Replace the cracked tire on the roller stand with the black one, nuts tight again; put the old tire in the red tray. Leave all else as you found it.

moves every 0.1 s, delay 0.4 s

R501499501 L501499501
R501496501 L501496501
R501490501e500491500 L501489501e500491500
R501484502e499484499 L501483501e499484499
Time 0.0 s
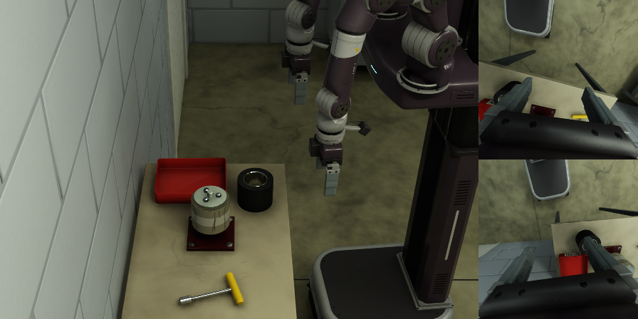C538 R539779673500600500509500400094e568664700 L555799604501600500510500401094e571675615

R501483502e498483499 L501483501e498484499
R501488501e499488499 L501488501e499489500
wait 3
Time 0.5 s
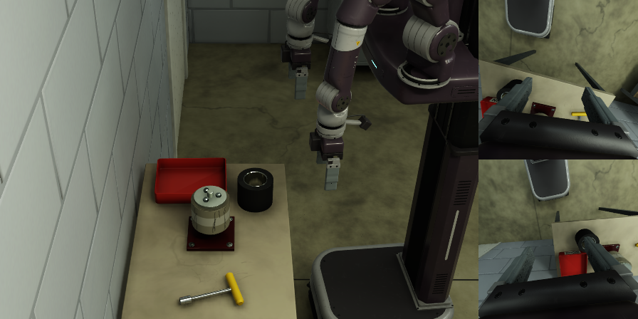C538 R539773674500600500509500400094e568658700 L555793604501600501510500401094e571669615

hold
hold
B501504499
B505512498
B509522496
B512531494
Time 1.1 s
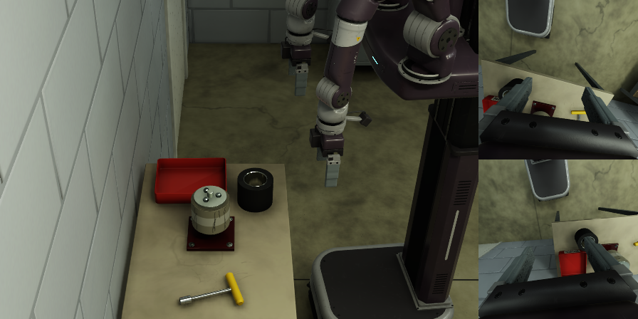C538 R539772673500600500509500400094e568657700 L555792604501600501510500401094e571668615

B516540493
B519547492
B521553490
B523557489
B524560489
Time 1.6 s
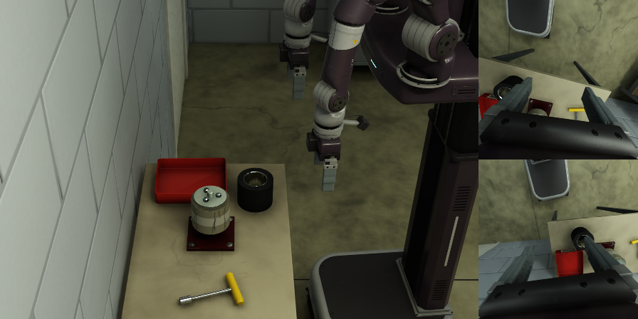C538 R536772664500600500508500400094e564657687 L550792594501600500509500400094e566668602

B524561489
B524560488
L501499501 B523557489
B522555490
B520550491
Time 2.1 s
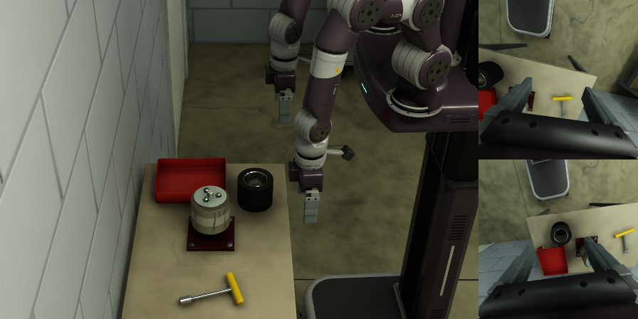C538 R524772632500600500504500400094e554657657 L535792562501600500504500400094e553668571

B518543492
B514535493
B510527495
B506517497
hold
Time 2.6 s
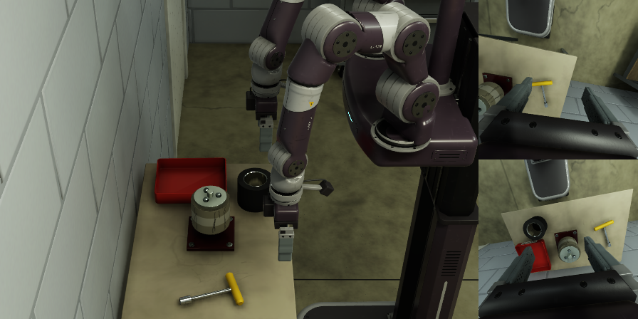C538 R513772606500600500500500400094e544657630 L521793535501600501501501400094e539668545

hold
hold
hold
hold
hold
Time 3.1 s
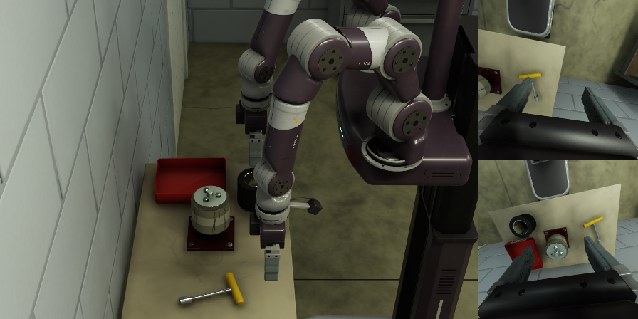C538 R510772599500600500499500400094e541657623 L518792528501600501499501400094e536667538

hold
R502499502
hold
hold
R498498510495501501460 L492503506500498500460
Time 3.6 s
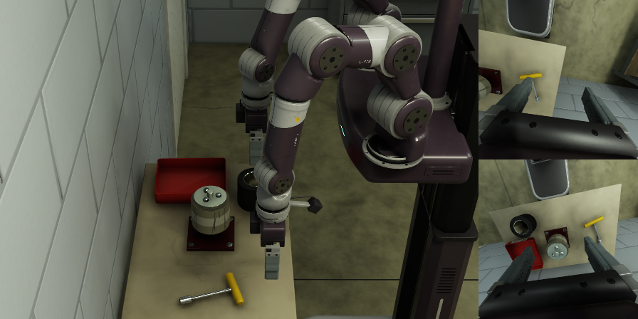C538 R509772599500600500499500400094e541657623 L518792528501600501499501400094e536668537

R495497520489502501460 L482509512500495500460
R492495531483504502461 L472513519500492500467
R489494540479505502500 L465516524500490501500
R488493545478505503500 L461517526500489501500
R488492544477505504500 L462518526500489501500
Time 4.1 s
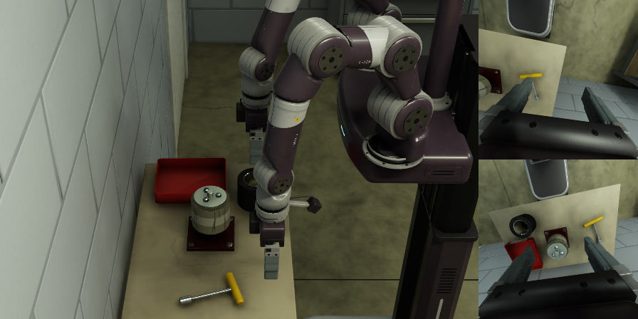C538 R509772603499600492497492400058e540655628 L514794531501600501503501400054e532670539

R487491544476506505500 L463523525500489502500
R487491544477506505500 L466529522500489502500
R488492539480505504500 L471535517500493501500
R490494533483504502500 L478541514
R493495525488502502500e495514526 L485541510e490525505
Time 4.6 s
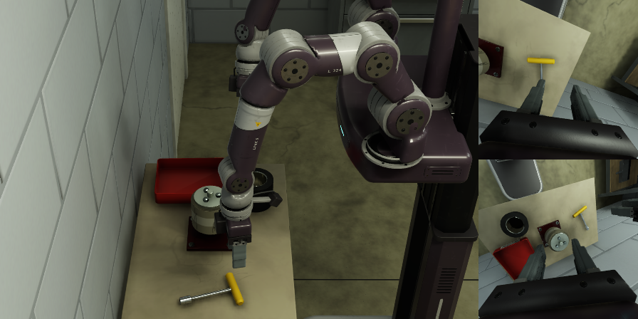C538 R503769624492589456489455411050e541657655 L496804543501600500521500402050e519683548

R496496517493501501500 L491535506
R500497508496501500500 L495527503
L497517502
R502500499 L499509501
hold
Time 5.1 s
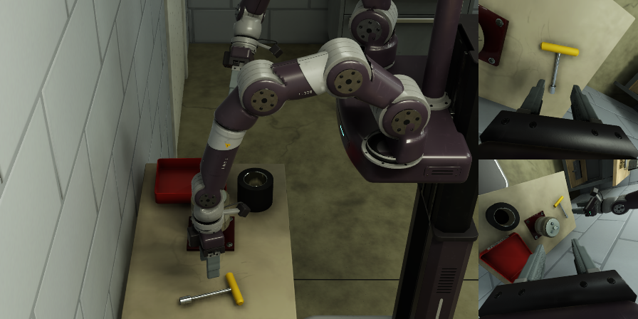C538 R497765643483570431486429431050e539664672 L483825551501600500529499404050e509704553

hold
hold
hold
hold
R502498499 L501498499
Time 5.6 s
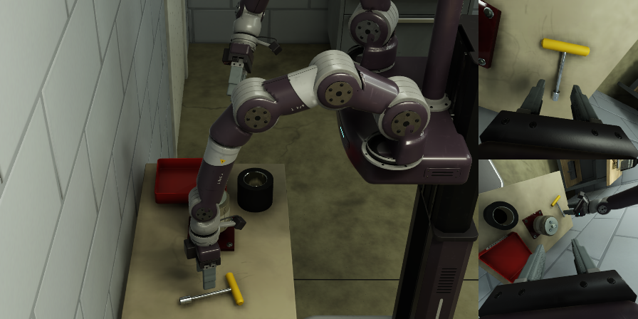C538 R497765644483569429486427433050e539664672 L481831551500600500529500404050e509709554

hold
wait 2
L502506500
L502513499
L502521499
L502525499
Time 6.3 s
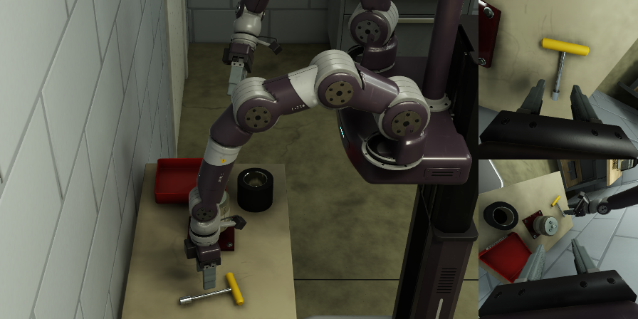C538 R497765644483569429486427433050e539664672 L482831551500600500529500404050e509709554

L502525499
L501520499
Re498501500 L501514500e504517500
L501509500500500501460
L501504500500500501460
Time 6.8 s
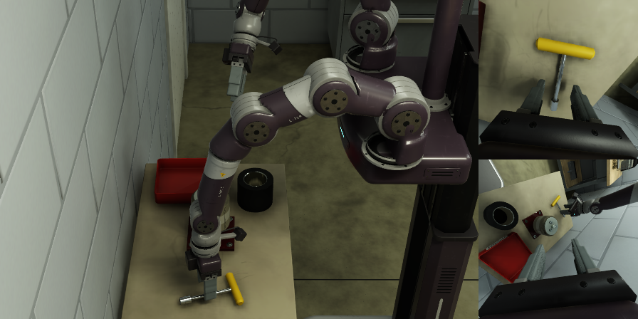C538 R497765644483569430486427433050e539664672 L482844551501600500529500404050e508720553

L501500500500500500471
L501500500
hold
hold
L501493500
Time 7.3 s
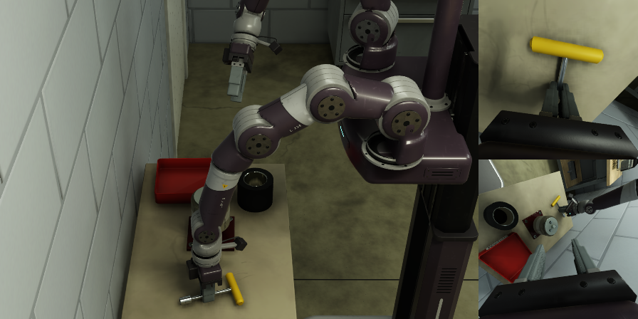C538 R497765644483569429486427433050e539664672 L482848551500600500529500404008e509725553

L501484500
L500468500
L501455502500499500500
L503448509500495500500
L504447518500491499500
L506452530501485499500
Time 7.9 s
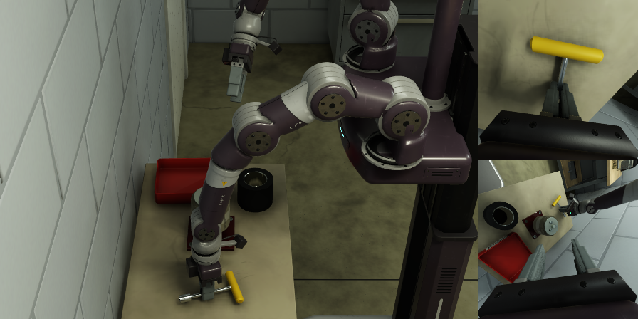C538 R497765644483569429486427433050e539664672 L482843551500600500529500404008e509718553

L506459540501479499500
L507461545501476499500
L508463547501475499500
L509470550501474499500
L509476553502473499500
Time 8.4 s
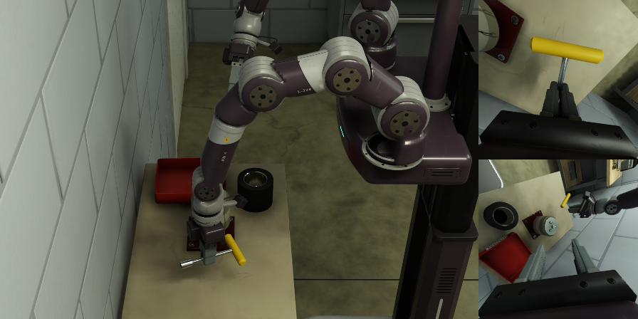C538 R497765644483569429486427433050e539664672 L484817561499600500546500411008e513693562

L510481553511476494500
L510483553521480490500
L509483554529483488500
L507482552533485488500
L505482546532487489500
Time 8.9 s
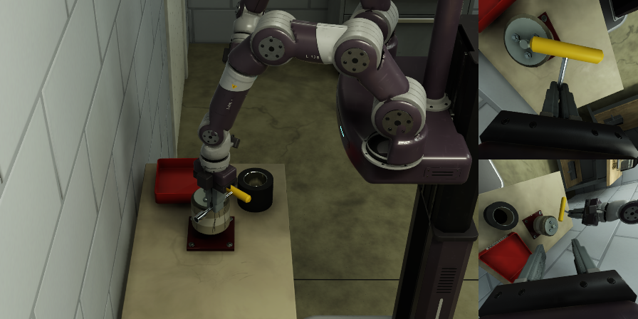C538 R497765644483569429486427433050e539664672 L488801588501600502582500443008e520681578

L505484538528490491500
L504487527521492494500
L502490518514494496500
L501494509508497498500
hold
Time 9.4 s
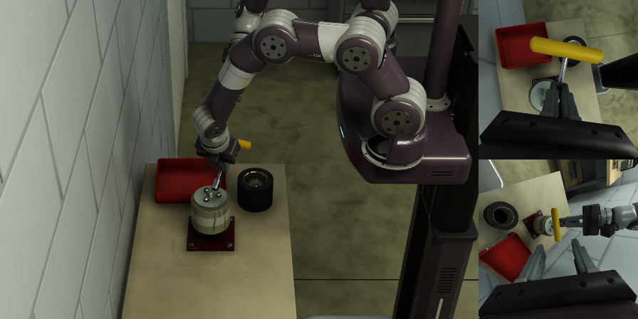C538 R497765644483569429486427433050e539664672 L492792616514582556596502472008e519685575

hold
hold
hold
R501503495
R500508491
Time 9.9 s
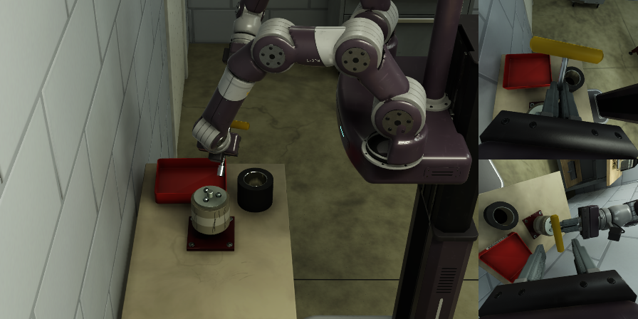C538 R497765644483569429486427433050e539664672 L492789621514573567598502478008e519687574

R498512486
R497516483501500500500
R497517481
R497516481501500501500
R498515483
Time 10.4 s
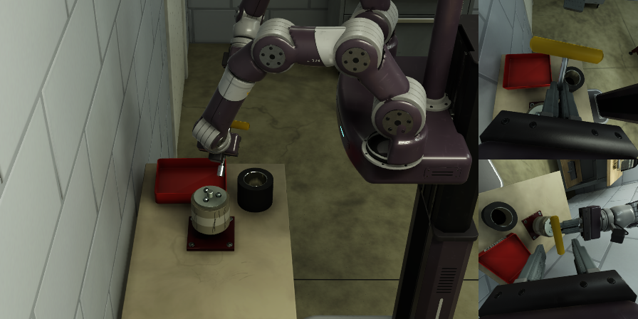C538 R496768640483569429486427433050e536666671 L492789621514573567598502478008e519687574

R498512487
R500508490
R500505493500500500460
R500502497500500500460
R501500499500501500460
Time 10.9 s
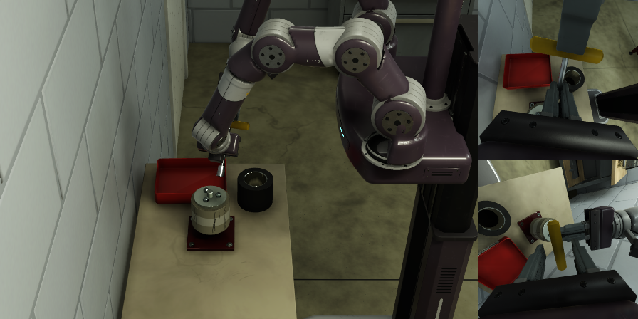C538 R494777631483570430486428432050e531673666 L492789621514573567598502478008e519687574

R501499500500501500480
hold
hold
hold
hold
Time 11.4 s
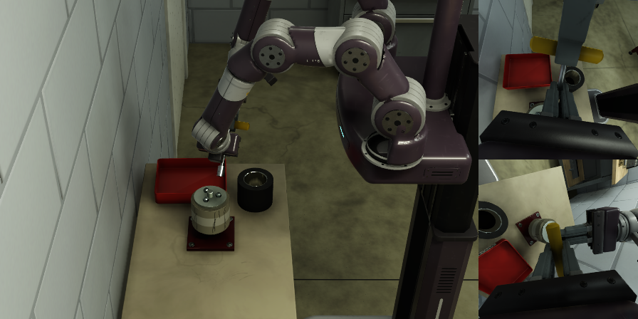C538 R494779629483570430486428432019e530674665 L492789621514573567597502478008e519687574

L501499500500500500537
hold
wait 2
L501496496
L500490490
L500483482500501501500
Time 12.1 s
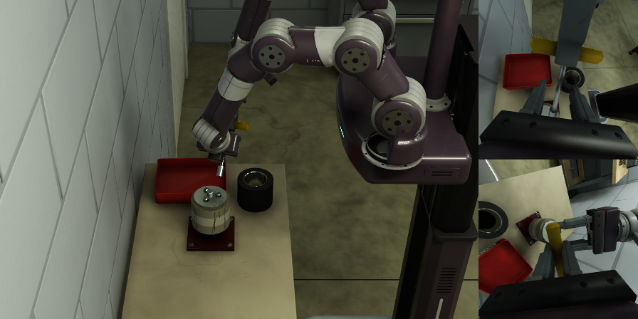C538 R494779630483570430486428432019e530674665 L492789622514573567597502478045e519687574

L501477474498504503500
R501497494505498501500 L507479467494512511500
R500494486515496501500 L515485461489524522500
R499492480522495501500 L521489457486533528500
R499493477523495501500 L523490456485537529500
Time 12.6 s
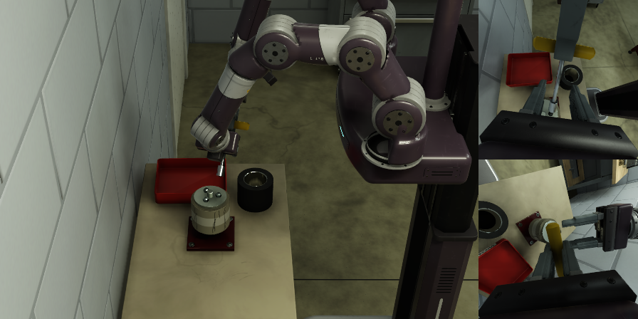C538 R494779630483570430486428432019e530674665 L492783614514574566597504475045e521681570

R500494476523495501500 L523491456486538527500
R500496476523495501500 L522491457486539525500
R499498478521496501500 L521491460487538522500
R499500480519496501500 L519492465489534518500
R500501482516496501500e495497481 L517493469490531515540e521485493
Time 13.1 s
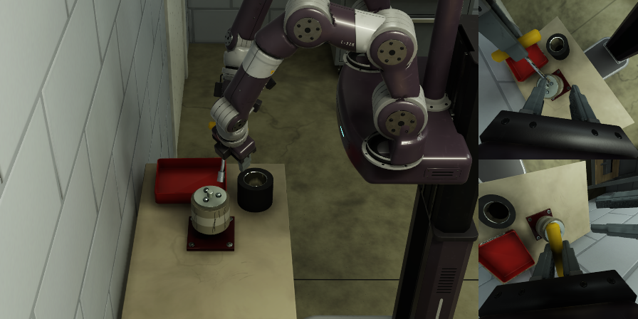C538 R493776619487591460494459409019e534663648 L502776592504591541557532424045e537665564

R499502487511498502500e501502487 L518492469491532514540e516483492
R499505495506500502500 L520491467491534515538e519484490
R501505499 L520492469492533514500e520488490
L517493473493529511500e518492492
L513495480495522508500e513495494
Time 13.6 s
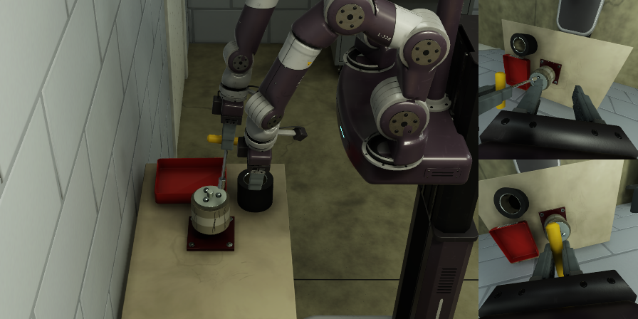C538 R492777609487599490501490401019e533661630 L511772572492596526488525404085e552656559

L509496486496515506500e508495496
L505497492497509503500e503496498
Le500499499
hold
hold
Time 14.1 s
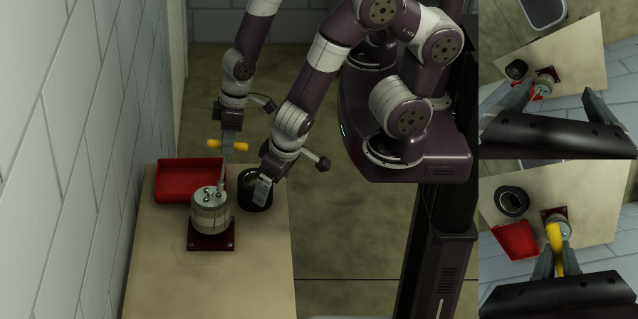C538 R492779608486599492501492400019e531662629 L519768558483596522440508420094e561652555

hold
R501499501
hold
R501499502 L502499501
hold
L502499502500500501500
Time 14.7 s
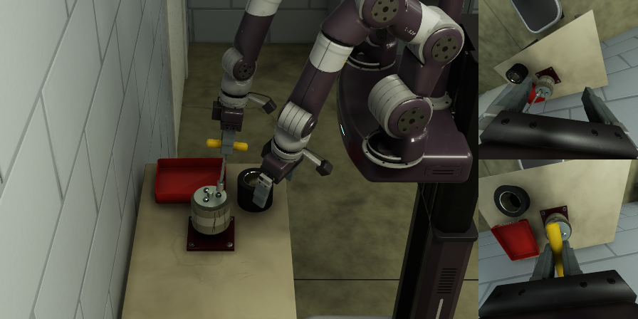C538 R492779608486599492501492400019e531662629 L519768558484596522439507421094e561652555

hold
R501498501
R501499501 L501499500
R500502500
R500504500
R500504500
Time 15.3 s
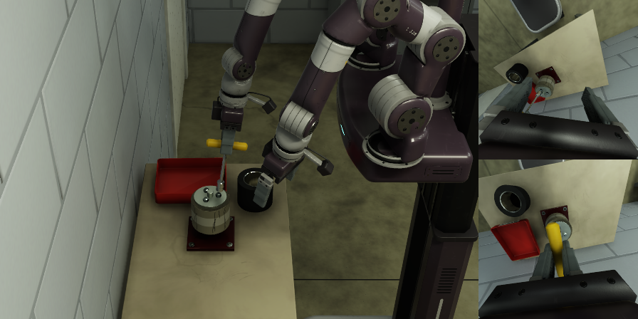C538 R492779609486599492501492400019e531662629 L519768559483596522439507421094e562652555

R501504501
R503502501
R503500502
R503500502
R502501501
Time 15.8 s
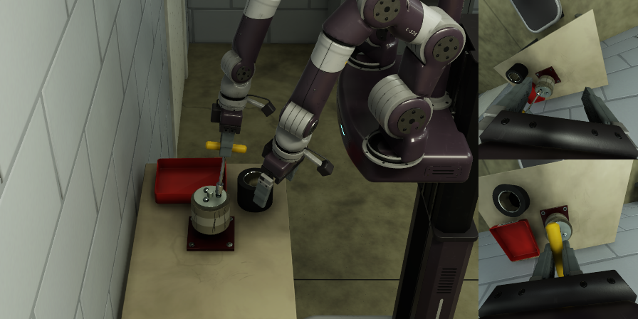C538 R492782609487599492501492400019e530663628 L519768558483596522439507421094e562652555

R500501500501499499500
R499500499
R498499499501497500500
R497499498500496501500
R498499499499503500500
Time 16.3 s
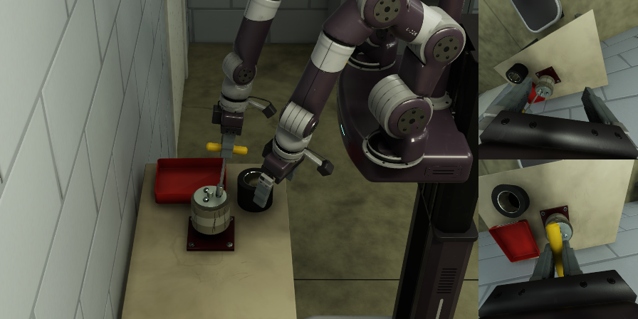C538 R492782609487599492502492400019e529664628 L519768558483596522439507421094e562652555

R498499499499508500500
R499499499500500501500
R499499500500493502500
R500499501499499502500
R501500501499506501500
